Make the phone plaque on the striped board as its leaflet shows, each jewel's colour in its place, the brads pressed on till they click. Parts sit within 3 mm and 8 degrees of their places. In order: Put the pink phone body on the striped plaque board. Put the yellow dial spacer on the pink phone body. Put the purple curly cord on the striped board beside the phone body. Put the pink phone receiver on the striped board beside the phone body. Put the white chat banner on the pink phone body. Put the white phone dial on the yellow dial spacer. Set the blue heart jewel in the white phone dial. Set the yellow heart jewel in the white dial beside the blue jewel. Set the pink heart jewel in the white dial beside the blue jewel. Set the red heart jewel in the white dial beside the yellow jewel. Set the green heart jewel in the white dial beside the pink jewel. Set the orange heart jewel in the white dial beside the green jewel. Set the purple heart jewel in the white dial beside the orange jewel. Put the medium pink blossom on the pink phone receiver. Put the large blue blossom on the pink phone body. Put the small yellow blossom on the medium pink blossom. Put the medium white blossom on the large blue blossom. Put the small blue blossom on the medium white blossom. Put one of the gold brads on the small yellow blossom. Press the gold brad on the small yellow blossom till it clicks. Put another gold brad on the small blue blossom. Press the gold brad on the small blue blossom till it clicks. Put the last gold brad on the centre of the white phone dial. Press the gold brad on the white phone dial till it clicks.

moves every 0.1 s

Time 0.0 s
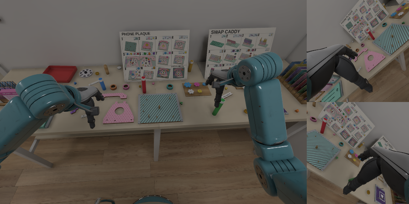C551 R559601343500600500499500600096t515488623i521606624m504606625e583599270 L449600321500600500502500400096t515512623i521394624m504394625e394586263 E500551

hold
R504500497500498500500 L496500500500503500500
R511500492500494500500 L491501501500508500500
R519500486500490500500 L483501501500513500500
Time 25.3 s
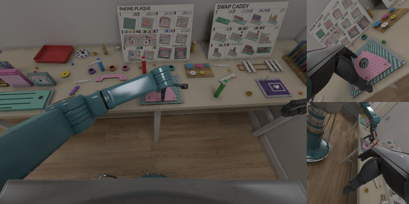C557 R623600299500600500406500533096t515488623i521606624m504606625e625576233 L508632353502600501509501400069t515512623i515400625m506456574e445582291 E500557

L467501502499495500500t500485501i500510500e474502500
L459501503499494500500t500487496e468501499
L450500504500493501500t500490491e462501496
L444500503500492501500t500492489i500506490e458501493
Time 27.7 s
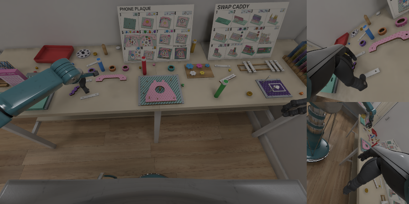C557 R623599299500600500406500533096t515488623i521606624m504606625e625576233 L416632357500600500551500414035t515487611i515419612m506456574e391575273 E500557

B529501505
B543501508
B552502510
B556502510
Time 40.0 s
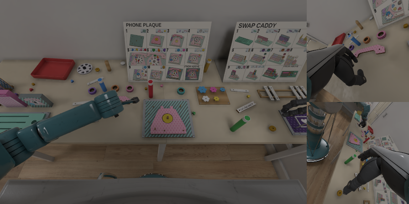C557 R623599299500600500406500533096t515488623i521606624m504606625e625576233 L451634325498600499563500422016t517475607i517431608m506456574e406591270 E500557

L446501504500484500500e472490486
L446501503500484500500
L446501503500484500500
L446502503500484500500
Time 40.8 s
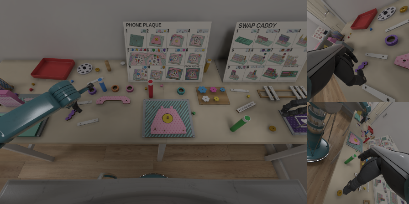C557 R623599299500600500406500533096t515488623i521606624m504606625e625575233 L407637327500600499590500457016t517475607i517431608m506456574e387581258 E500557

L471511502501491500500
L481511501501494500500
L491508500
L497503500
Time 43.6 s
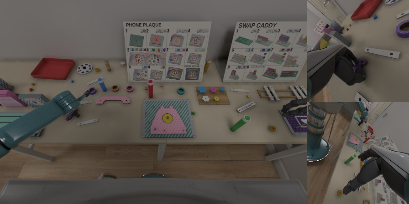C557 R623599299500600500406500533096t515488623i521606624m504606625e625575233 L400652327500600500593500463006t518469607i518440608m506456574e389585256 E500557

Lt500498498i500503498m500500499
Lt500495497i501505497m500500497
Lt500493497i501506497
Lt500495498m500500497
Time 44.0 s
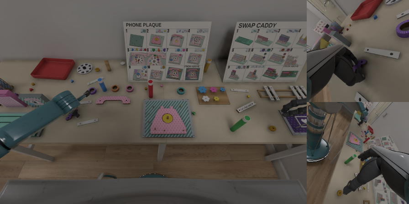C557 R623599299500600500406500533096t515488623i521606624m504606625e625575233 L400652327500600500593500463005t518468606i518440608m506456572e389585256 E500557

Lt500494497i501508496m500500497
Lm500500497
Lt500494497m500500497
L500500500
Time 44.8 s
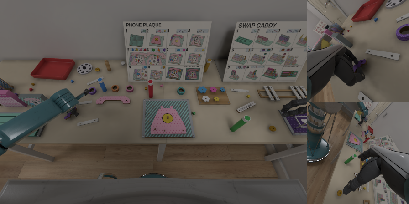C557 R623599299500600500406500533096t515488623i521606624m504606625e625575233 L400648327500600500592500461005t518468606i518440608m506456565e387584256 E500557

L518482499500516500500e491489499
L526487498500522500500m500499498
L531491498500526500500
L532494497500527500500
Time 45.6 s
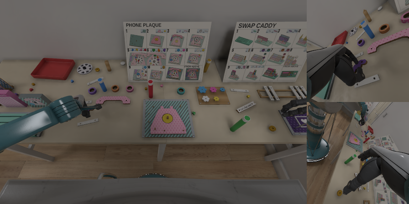C557 R623599299500600500406500533096t515488623i521606624m504606625e625576233 L425640326499600500544501410005t518468606i518440608m506455563e383579254 E500557

L533499498500529499500e497494504
L533498498501528499500e498494506
L533499498500528499500
L533499497500528500500
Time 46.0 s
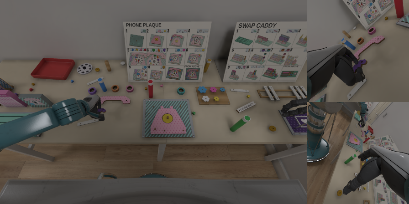C557 R623599299500600500406500533096t515488623i521606624m504606625e625575233 L439640325500600501503501400005t518468606i518440608m506455563e382577256 E500557

L533499497500528500500
L533500498500529499500
L533500498500529499500
L532500498500528499500
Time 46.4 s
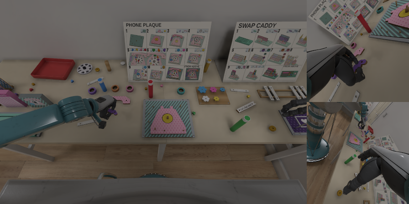C557 R623599299500600500406500533096t515488623i521606624m504606625e625575233 L453640324500600501462501408005t518468606i518440608m506455563e384576261 E500557

L533500498500528499500
L533500498500529499500
L533501498500529499500e513492526
L533501498500528499500
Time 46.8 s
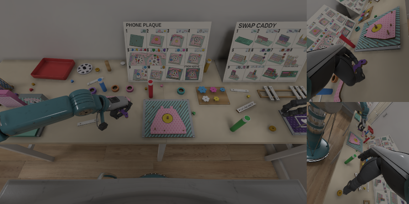C557 R623599299500600500406500533096t515488623i521606624m504606625e625575233 L467640323501600501427501432005t518468606i518440608m506455563e389575270 E500557

L533501498500528499500
L533502498500529500500
L532503498500529500500
L532504498500528500500
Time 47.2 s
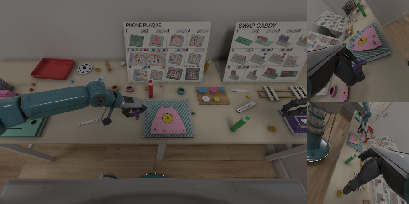C557 R623599299500600500406500533096t515488623i521606624m504606625e625575233 L481641323502600500405502467005t518468606i518440608m506455563e398572282 E500557

L530505498500525499500
L525506498500522499500
L519508498500516499500
L513510499500511500500t500495498i502509495
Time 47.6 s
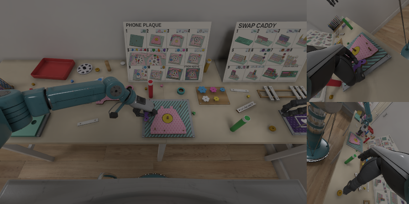C557 R623599299500600500406500533096t515488623i521606624m504606625e625575233 L492644322503600499400503499005t518468606i518440608m506455563e410574289 E500557

L506507499500506500500
hold
hold
hold
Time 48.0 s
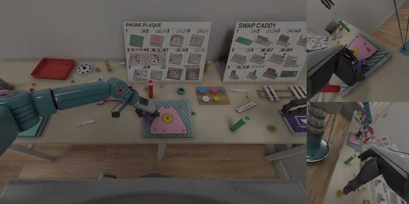C557 R623599299500600500406500533096t515488623i521606624m504606625e625575233 L494646322503600499400503504005t518468606i518440608m506455563e413575289 E500557

hold
L500502500
L500503500498499499500
L500504500498498499500
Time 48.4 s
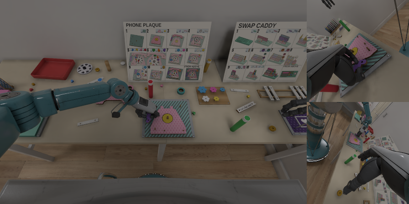C557 R623599299500600500406500533096t515488623i521606624m504606625e625575233 L494646322503600498400504503005t518468606i518440608m506455563e413575289 E500557

L500505500
L500506500
L500505500
L500503500
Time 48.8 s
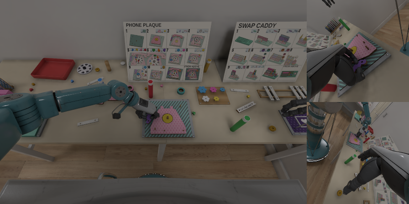C557 R623599299500600500406500533096t515488623i521606624m504606625e625575233 L494648322504600497400504502005t518468606i518440608m506455563e413577289 E500557

L500504500
hold
L499502500
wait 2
Lt500498499i501505497
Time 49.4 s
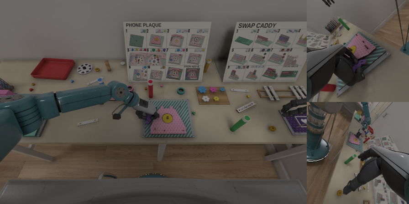C557 R623599299500600500406500533096t515488623i521606624m504606625e625576233 L494650322504600497400504502005t518468606i518440608m506455563e414577288 E500557

Lt500501500i500501500
Li500499500
Lt500502500i500498500
Lt500503501i500497500
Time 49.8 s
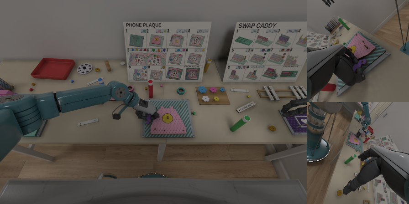C557 R623599299500600500406500533096t515488623i521606624m504606625e625576233 L494650322504600497400504502008t518469606i518438608m506455563e414577288 E500557

Lt500503500i500497500
Li500496500
Li499497500
L501500500
hold
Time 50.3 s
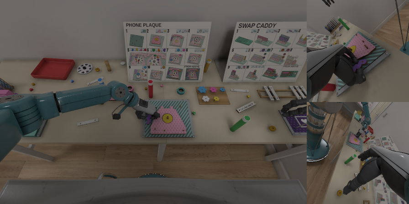C557 R623599299500600500406500533096t515488623i521606624m504606625e625576233 L494650322504600497400504502012t518472607i518435608m506455563e414577288 E500557

L501497500i500499500
L500493500
L498486502t499505500i499494500m500501504
L494477505500499500500t499510500i499489499m500501506
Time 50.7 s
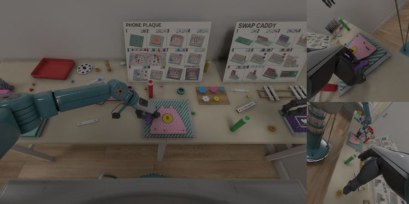C557 R623599299500600500406500533096t515488623i521606624m504606625e625575233 L494647322503600498400504502014t518473607i517433608m506455563e413576289 E500557

L485475513500498500500t497511501i498489500m500500506e486483504
L473479523500496501500t498508501i499493500m500500506
L463485532501494502500t499504500m500500506
L458490537501493502500
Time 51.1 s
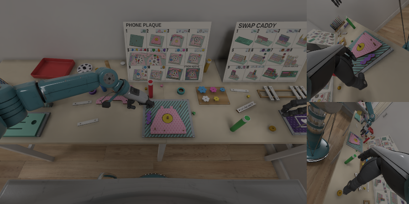C557 R623599299500600500406500533096t515488623i521606624m504606625e625576233 L483637331502600499400502496030t515484607i516422608m506456572e406569289 E500557

L458496537501493501500
L463501533501494501500m500500501
L471507525501495502500
L481513516
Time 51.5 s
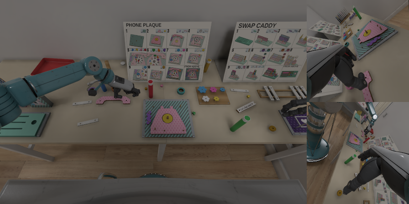C557 R623599299500600500406500533096t515488623i521606624m504606625e625576233 L467637345501600500401501487030t516484607i516422608m506456574e404568289 E500557

L490513508500498501500
L496507503
hold
hold
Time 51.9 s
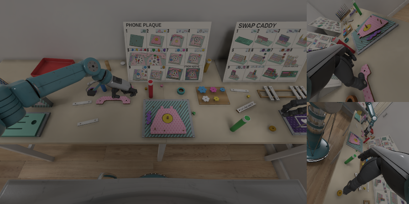C557 R623599299500600500406500533096t515488623i521606624m504606625e625575233 L464641347500600500401500486030t516484607i516422608m506456574e406570289 E500557

L500507500
L500515500
L501518499
L501517500
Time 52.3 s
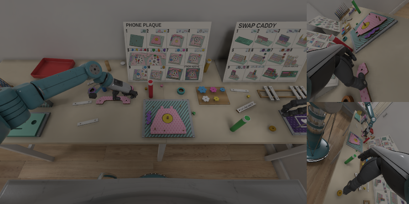C557 R623599299500600500406500533096t515488623i521606624m504606625e625575233 L464646346500600500401500486030t516484607i516422608m506456574e408572288 E500557

L500515500
L500513500
L500508500
L500505500
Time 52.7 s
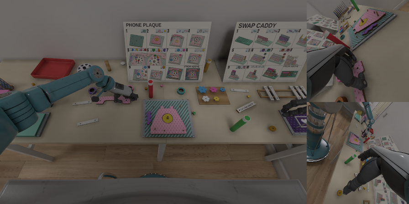C557 R623599299500600500406500533096t515488623i521606624m504606625e625575233 L465651346500600500401500486030t516484607i516422608m506456574e411575288 E500557

L500503500
L500502500
L500501500e500497502
hold
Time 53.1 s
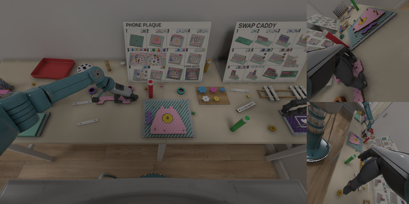C557 R623599299500600500406500533096t515488623i521606624m504606625e625575233 L465652346500600500401500486030t516484607i516422608m506456574e411575289 E500557

hold
Lt500498500i500502500
Lt501495500i501504500
hold
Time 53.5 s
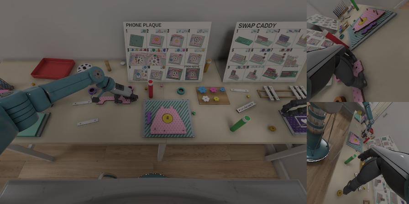C557 R623599299500600500406500533096t515488623i521606624m504606625e625575233 L465652346500600500401500486026t516481607i516424608m506456574e411575289 E500557

Lt501495500i501505500
Li500505500
Li500505500
Lt500502499i500501499
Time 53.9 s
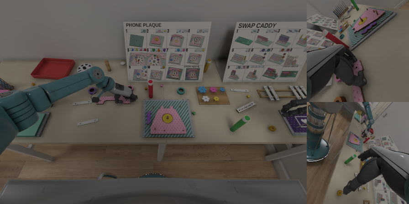C557 R623599299500600500406500533096t515488623i521606624m504606625e625575233 L465652346500600500401500486022t516479607i517429608m506456574e411575289 E500557

Lt500500499i501502499m500500499
Lt500497499i501504498m500500497
Lt500495499i501505498
Lm500500497
L499500497t501494498i501506498m500500497
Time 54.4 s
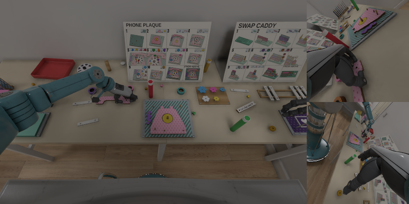C557 R623599299500600500406500533096t515488623i521606624m504606625e625575233 L464652346500600500401500486021t516479606i517429607m506456571e411575289 E500557

L499500494m500500497
L498500490m500500497
L497500489m500500497
L497500489
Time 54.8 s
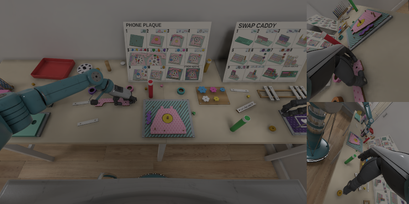C557 R623599299500600500406500533096t515488623i521606624m504606625e625576233 L464652343500600500401500486021t517479607i517429607m506456567e407575287 E500557

L498500492t499495498m500500497
L498500496
hold
Lm500499498
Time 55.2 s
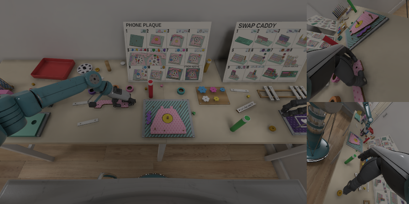C557 R623599299500600500406500533096t515488623i521606624m504606625e625575233 L463652341500600500401500486021t517478607i517429608m506456563e405575285 E500557

hold
Lt500496499i500505499
Lt500499500i500502500m500501501
Lt500501500i500499500
Lt500502500
Lt500503500i500498500
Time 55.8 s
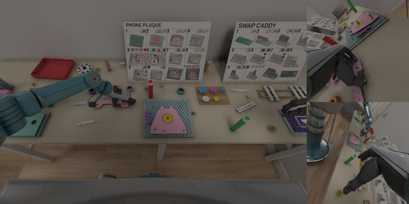C557 R623599299500600500406500533096t515488623i521606624m504606625e625575233 L463652341500600500401500486022t517479607i517428608m506456564e405575285 E500557

Lt500503500i500497500
Lt499504501i499494500m500500502
Lt499503500m500500506
Lm500500506
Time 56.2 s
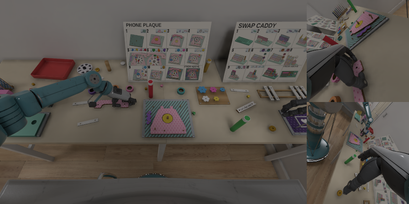C557 R623599299500600500406500533096t515488623i521606624m504606625e625575233 L463652341500600500401500486029t516484607i516423608m506456566e405575285 E500557

Lm500500506
L500499499m500500505
L500495499
L500490500t500498500i500503500
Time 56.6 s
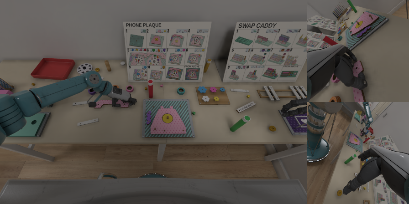C557 R623599299500600500406500533096t515488623i521606624m504606625e625576233 L463651341500600500401500486030t516484607i516422608m506457573e405574285 E500557

L498485501500496500500t500495500i500505500m500500501
L496483501500490500500
L492485502500483500500t501498500i500501500
L489488503500477500500t500498499i500502499m500500499
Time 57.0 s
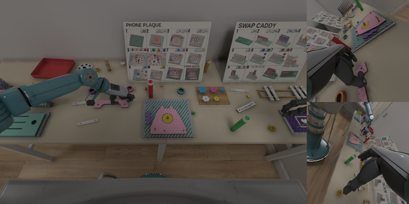C557 R623599299500600500406500533096t515488623i521606624m504606625e625575233 L461645341499600500404499472023t516480607i516426608m506457574e399570284 E500557

L488491504500472500500t500500499i500502500m499500500e480487492
L488493504500470499500t500501500m499500500
L487495503500469499500t500499499i500503499m500500499
L487496503500468500500t500501500i500501500m501500500
